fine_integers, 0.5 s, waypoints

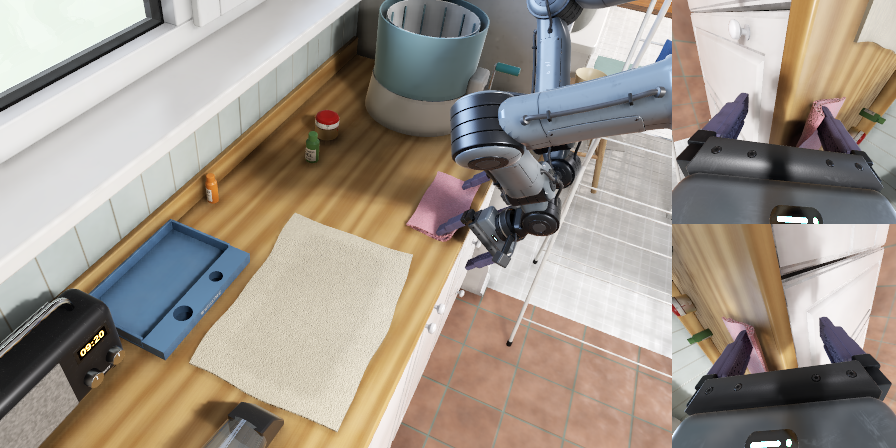R 347 -103 -17, 68 -1 -73, -73 2 -68, 94. L 352 76 -14, 64 -2 -77, 77 -1 64, 94. Base. Camera 269 983 838, 28 -67 -68, -90 -43 6
34730,-10315,-1674,-17598,18136,-7032,9400,35171,7613,-1433,18318,17967,6432,9400,0,0,0

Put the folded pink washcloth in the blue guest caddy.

29794,-10235,-2078,-17333,17900,-7353,9400,30028,7752,-2045,17739,17399,7120,9400,-12,1,0
